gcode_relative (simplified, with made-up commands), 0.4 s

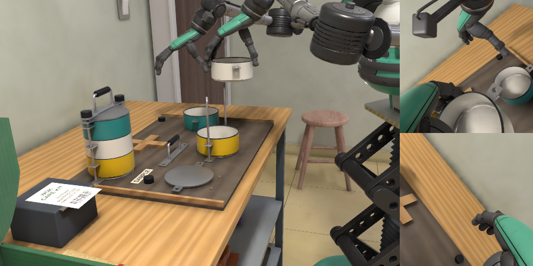R 618 -237 1002, 0 1 -100, 100 -7 0, 96, tips 15 -26 114, 21 120 115, 4 121 116, -13 121 113, -29 118 92. L 484 -72 1053, 0 0 -100, -91 40 0, 96, tips 15 15 121, 22 -109 122, 4 -108 125, -12 -105 121, -28 -106 100. Base. Camera 649 1037 1241, -6 -94 -33, -100 8 -5

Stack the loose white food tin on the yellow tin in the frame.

T2 G91 G1 X43.1 Y63.5 Z-16.5 A-0.1 B0.2 C-21.0 S94.0
T2 M100 (thumb) -1.0 1.1 -1.1
T2 M100 (middle) 1.0 0.7 -0.2
T2 M100 (ring) 1.0 1.7 -0.1
